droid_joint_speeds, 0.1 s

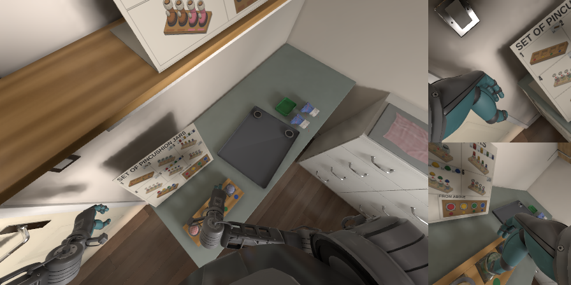R joints -18 12 -63 119 -48 -102 89, 213 -25 131, 0 0 -100, 82 -58 0, 66, tips 15 6 124, 24 87 126, 7 88 125, -10 40 66. L joints -23 118 -41 138 -12 -44 134, 296 428 209, 0 2 -100, -96 -28 -1, 29, tips 15 -25 124, 24 -69 125, 6 -69 126, -10 -40 66. Torso joints 613. Base. Head -19 69. Camera 213 -18 871, 34 -12 -93, -33 -94 0

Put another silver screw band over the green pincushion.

[0.11, 0.39, 0.52, 0.30, 0.53, 0.27, -0.34, 0.32, 0.000, 0.000, 0.000, 0.000, 0.000, 0.000, 0.000, 0.000, 0.000, 0.000, 0.000, 0.000, 0.00, 0.00, 0.02, 0.00, 0.02, 0.00, -0.01, 0.69, 0.000, 0.000, 0.000, 0.000, 0.000, 0.000, 0.000, 0.000, 0.000, 0.000, 0.000, 0.000, 0.000, 0.000, 0.000, 0.00, 0.00, 0.00]
